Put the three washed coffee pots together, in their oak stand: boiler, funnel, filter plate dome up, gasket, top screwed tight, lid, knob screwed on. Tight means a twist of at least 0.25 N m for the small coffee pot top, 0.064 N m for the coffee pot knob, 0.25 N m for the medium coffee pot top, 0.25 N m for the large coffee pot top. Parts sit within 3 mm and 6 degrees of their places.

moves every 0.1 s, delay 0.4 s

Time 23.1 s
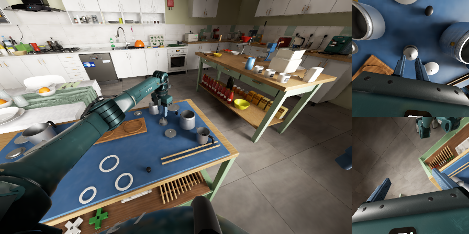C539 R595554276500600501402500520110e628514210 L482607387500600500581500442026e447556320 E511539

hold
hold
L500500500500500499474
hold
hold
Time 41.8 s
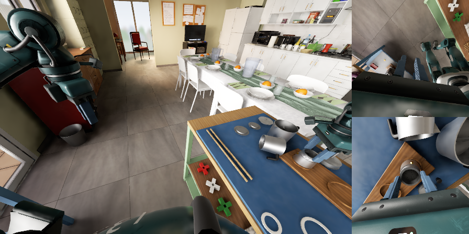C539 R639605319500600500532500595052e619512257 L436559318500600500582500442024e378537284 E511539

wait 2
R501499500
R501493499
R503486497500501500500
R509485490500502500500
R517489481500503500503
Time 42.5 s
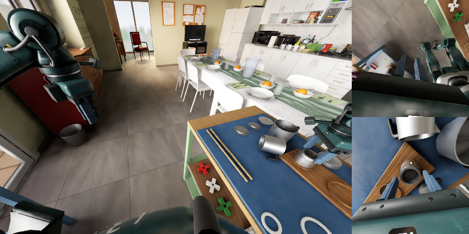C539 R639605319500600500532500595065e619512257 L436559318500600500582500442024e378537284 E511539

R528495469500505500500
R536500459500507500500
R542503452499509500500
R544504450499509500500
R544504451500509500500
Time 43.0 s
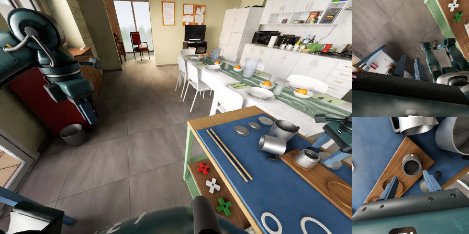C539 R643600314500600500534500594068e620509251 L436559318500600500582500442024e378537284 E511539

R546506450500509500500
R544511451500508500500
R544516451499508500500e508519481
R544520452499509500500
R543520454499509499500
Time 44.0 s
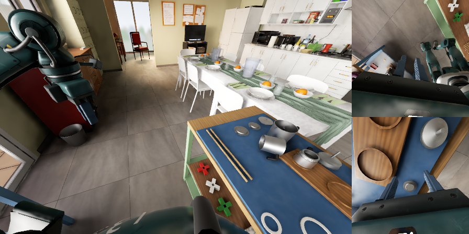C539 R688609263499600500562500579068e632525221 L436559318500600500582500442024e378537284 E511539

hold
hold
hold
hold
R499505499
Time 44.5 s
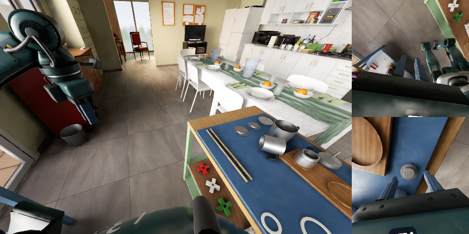C539 R697613252500600500566500575068e634533221 L436559318500600500582500442024e378537284 E511539

R498510499
R498515498501500500500
R499515499
R499512499
R500508500
R500504500
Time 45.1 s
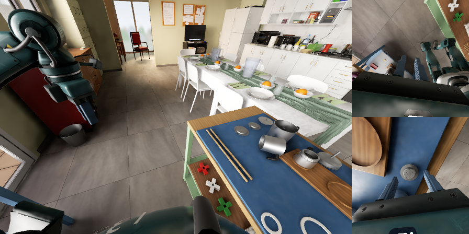C539 R697615252500600499566500575068e634534221 L436559318500600500582500442024e378537284 E511539

hold
hold
R500501500
hold
hold
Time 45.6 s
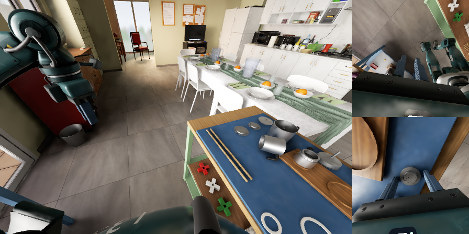C539 R696621251500600500566500575068e634536221 L436559318500600500582500442024e378537284 E511539

hold
R500501500500500500460
R500501500500500500460
R500501500499500501460
R500501499499500501460
R500501499500500500490
R500501499500500500490
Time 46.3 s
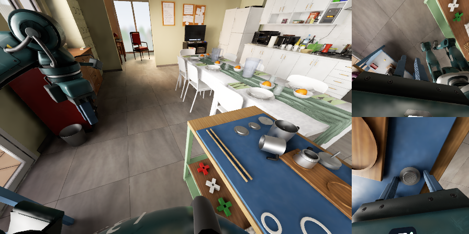C539 R697621252501600501566499575059e634536222 L436559318500600500582500442024e378537284 E511539

R500501499500500500490
hold
hold
hold
hold
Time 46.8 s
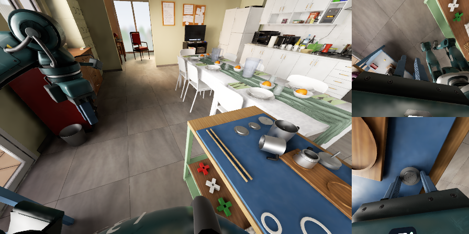C539 R697621252500600500566500575052e634537222 L436559318500600500582500442024e378537284 E511539

R498495501
R496489504
R489484513
R481483521
R472483532499499500500
R465483539
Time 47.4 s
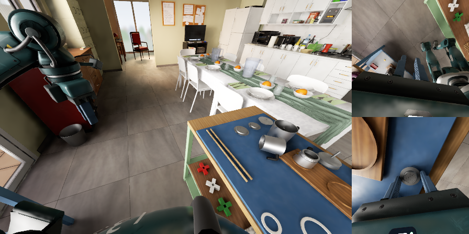C539 R696620252500600500566500575052e634536221 L436559318500600500582500442024e378537284 E511539

R462483543e493472517
R461483545500499501500e492474521
R460485545
R460486546
R460488545500499500500
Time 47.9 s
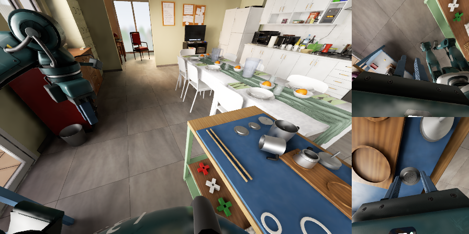C539 R685612265501600499566500575052e632526221 L436559318500600500582500442024e378537284 E511539

R460488545
R460489546500499500500
R463490544
R469495536500499501500
R476500527
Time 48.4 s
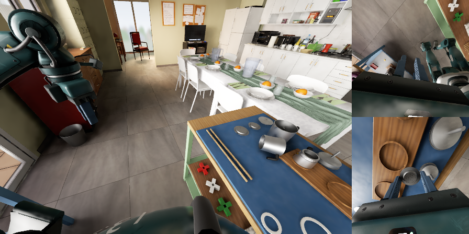C539 R664604289500600499565500576052e628514234 L436559318500600500582500442024e378537284 E511539

R485503517
R492503510
hold
R499501501
R500500500
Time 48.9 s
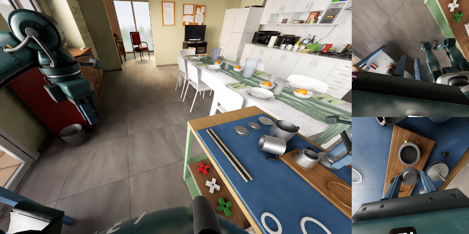C539 R645601311500600499563501577052e621510251 L436559318500600500582500442024e378537284 E511539

hold
hold
R495500506
R489501512
R488502513
R491502510
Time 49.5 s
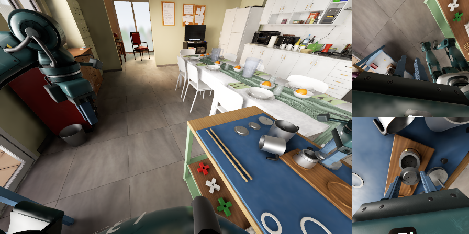C539 R644602313500600499563501577052e620510252 L436559318500600500582500442024e378537284 E511539

R495503506
R498505502
R500506500
R500506500
hold
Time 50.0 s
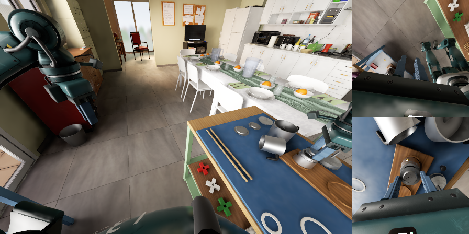C539 R639603318500600499563501577052e618510256 L436559318500600500582500442024e378537284 E511539

hold
hold
R500501500500500500513
hold
hold
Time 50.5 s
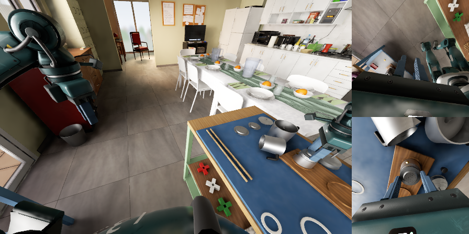C539 R639605318500600499563501577052e618512257 L436559318500600500582500442024e378537284 E511539

hold
R500498500
R500493500
R500485499
R501477498
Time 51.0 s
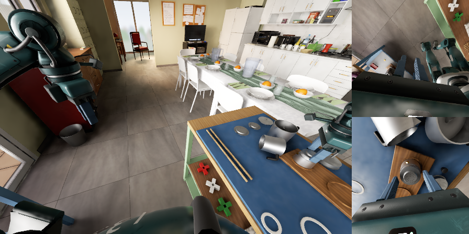C539 R639605318500600499563501577065e618512257 L436559318500600500582500442024e378537284 E511539

R504473495500500500516
R509480487500501500500
R516490477500502500500e505492480
R524498465500502500500
R530502456500503500500
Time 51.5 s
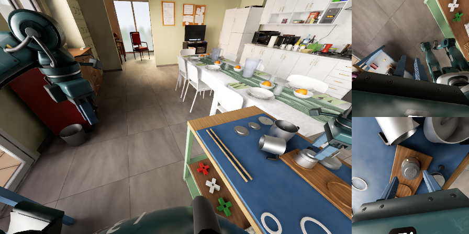C539 R640598318500600500563501577065e618509255 L436559318500600500582500442024e378537284 E511539

R534504450500504500500
R535504448500504500500
R535504448499504500500
R536504447499504500500
R537504448500504500500e504506469
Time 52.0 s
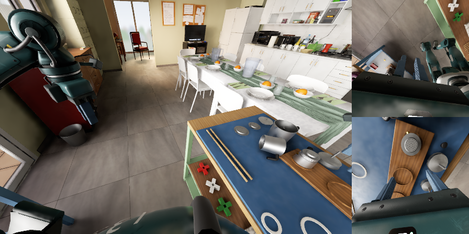C539 R653594298500600500567500574081e624506237 L436559318500600500582500442024e378537284 E511539

R536504448500503500500
R537504448499504499500
R537504447499504499500
R537504447500504500500
R537503448500504500500
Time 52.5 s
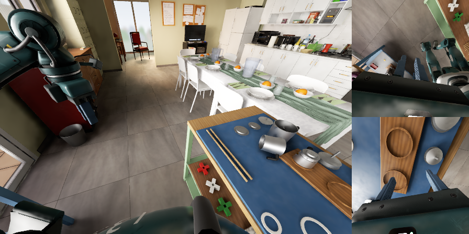C539 R670596272499600501572500569081e627510221 L436559318500600500582500442024e378537284 E511539

R537504448499504499500
R536504450499504499500
R530503458500503500500
R524503467500502500500
R516502478
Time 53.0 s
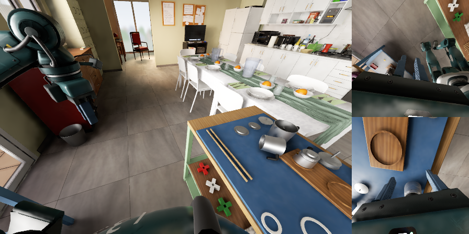C539 R691598241500600500577500563081e629517209 L436559318500600500582500442024e378537284 E511539

R509501488499501499500
R504500495
hold
hold
hold
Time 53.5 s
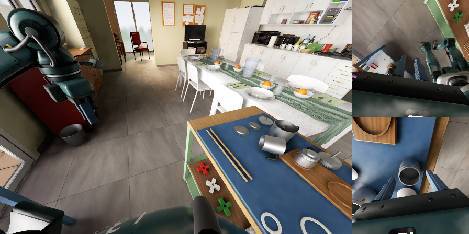C539 R702599225500600500579500561081e631526208 L436559318500600500582500442024e378537284 E511539

hold
R499504498
R499509495
R499513495
R500514497500501500500
R500512499
R500508500
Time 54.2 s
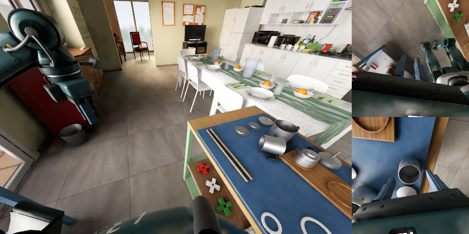C539 R702600224500600500580500560081e631526208 L436559318500600500582500442024e378537284 E511539

R500504500
hold
hold
R500500500500500500460
R500500500500500500460
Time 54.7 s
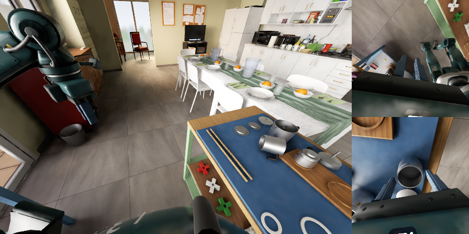C539 R702606223500600500580500560081e632529208 L436559318500600500582500442024e378537284 E511539

R500500500500500500460
R500500500500500500460
R500500500500500500490
R500500500500500500490
R500500500500500500490
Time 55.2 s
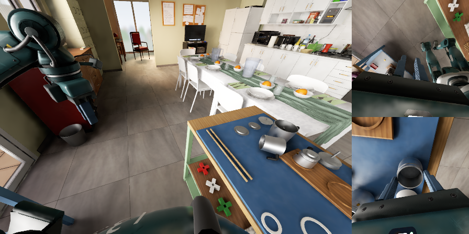C539 R702606223500600500580500560066e632529208 L436559318500600500582500442024e378537284 E511539

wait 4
R497493503
R493487507
R484482517
R473483529500501501500
R463486541500502501500
R457490548
R454494551500502500500e489471511
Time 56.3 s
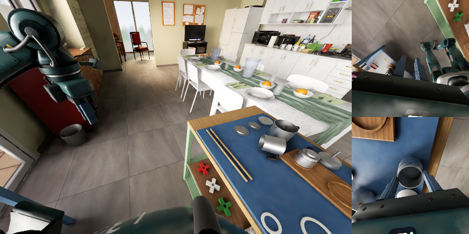C539 R701604224500600500580500560065e631526207 L436559318500600500582500442024e378537284 E511539

R453497552e491477516
R452499552500502501500e493482519
R454499551e495486521
R460499545501502500500e496489521
R469500535e497493519
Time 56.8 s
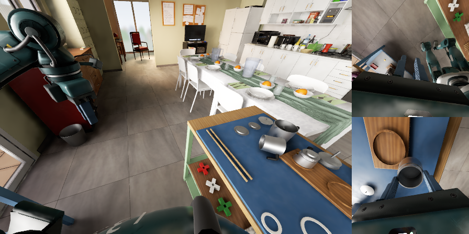C539 R682598246500600499582500558065e626510210 L436559318500600500582500442024e378537284 E511539

R480502523
R489502513
R496501505
hold
R500500500
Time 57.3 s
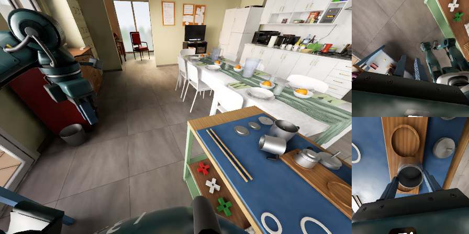C539 R660598271500600500583500555065e623502220 L436559318500600500582500442024e378537284 E511539

hold
hold
R500499500
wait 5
R497499506
R493500513
R488500521499501500500
R485501525
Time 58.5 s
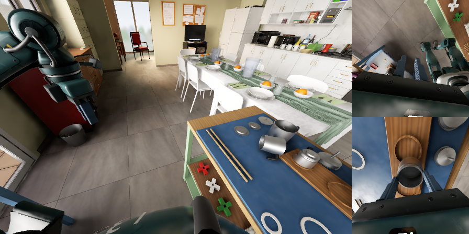C539 R657599275500600501583500555065e623502222 L436559318500600500582500442024e378537284 E511539

R488501520
R493501512
R497503505
R499507501
R500510500
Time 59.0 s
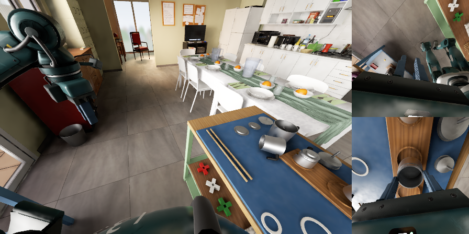C539 R652600284500600499584500555065e623502230 L436559318500600500582500442024e378537284 E511539

R500510500
R500506500
R501505498500500500500
hold
hold
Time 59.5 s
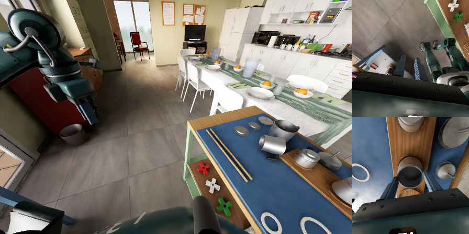C539 R651603286500600500584500555065e623504232 L436559318500600500582500442024e378537284 E511539

R501501498
R501499498
R500499498
hold
R499502500
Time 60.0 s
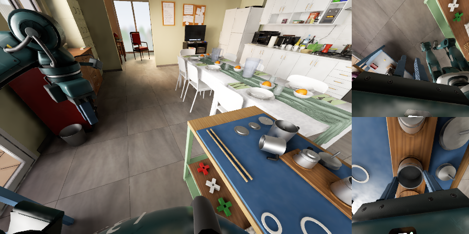C539 R651603287500600501583499555065e624504232 L436559318500600500582500442024e378537284 E511539

R499504500
R500504499
hold
hold
R500501498
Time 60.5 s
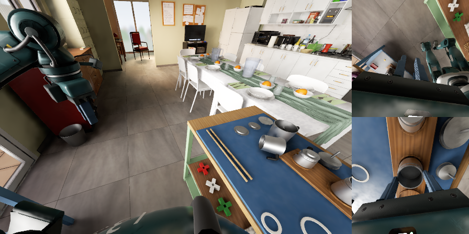C539 R650603286500600500584499555065e623504232 L436559318500600500582500442024e378537284 E511539

R500499498
R499498499
hold
R498501500
R499504500
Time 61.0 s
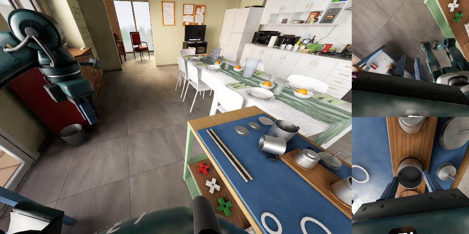C539 R650604286500600501584499555065e623504232 L436559318500600500582500442024e378537284 E511539

hold
hold
hold
R500496498
R501490496
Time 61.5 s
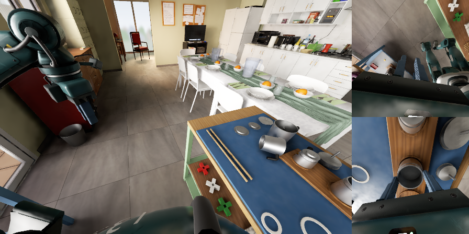C539 R650604287500600500584499555065e623504232 L436559318500600500582500442024e378537284 E511539

R505488491
R510491485
R514495480e500498486
R515497478e500498486
R511498482
R507499488
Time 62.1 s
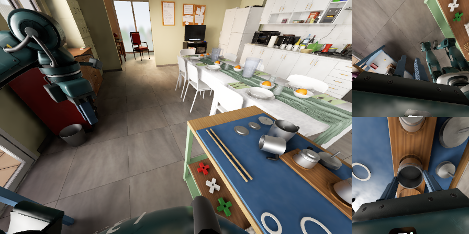C539 R651600284500600500584500555065e623503228 L436559318500600500582500442024e378537284 E511539

R504499495
R502499499
hold
hold
hold
